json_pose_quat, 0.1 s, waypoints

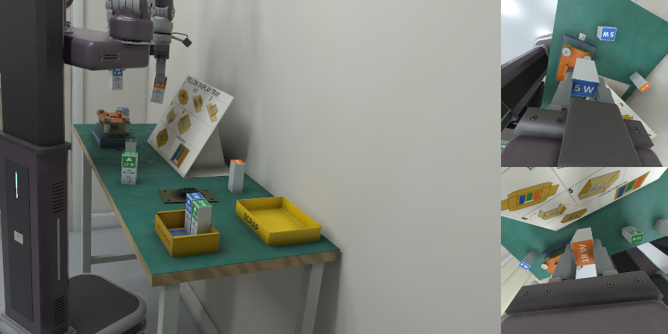R 286 -89 1071, 0 0 -100, -69 -73 1, 32. L 311 166 1069, 1 0 -100, 94 -33 1, 41. Base. Camera -1027 -1369 1367, 79 52 -31, 58 -81 10
{"right": {"position": [0.286, -0.089, 1.071], "rotation": [0.003, 0.929, -0.370, -0.001], "gripper": 0.032}, "left": {"position": [0.311, 0.166, 1.069], "rotation": [0.004, 0.816, 0.578, 0.004], "gripper": 0.041}, "base": [0.000, 0.000, 0.000]}

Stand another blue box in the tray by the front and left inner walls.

{"right": {"position": [0.286, -0.090, 1.071], "rotation": [0.004, 0.929, -0.370, 0.000], "gripper": 0.030}, "left": {"position": [0.311, 0.165, 1.070], "rotation": [0.001, 0.816, 0.577, 0.005], "gripper": 0.039}, "base": [0.000, 0.000, 0.001]}
